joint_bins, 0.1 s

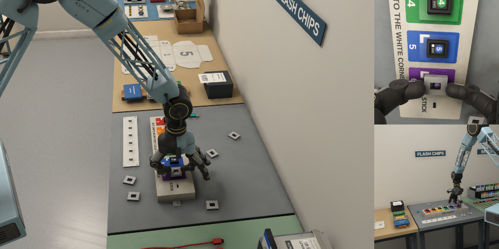R joints -7 34 -14 116 16 32 3, 637 -42 49, 0 1 -100, 93 -37 -1, 29, tips 0 -28 157, 30 109 170, 0 23 158, -30 96 176. Torso joints 513. Camera 258 -768 899, 39 68 -62, 87 -49 1

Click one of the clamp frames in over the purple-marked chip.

128 128 128 128 128 129 128 22 128 126 129 128 128 128 128 132 130 128 128 128 128
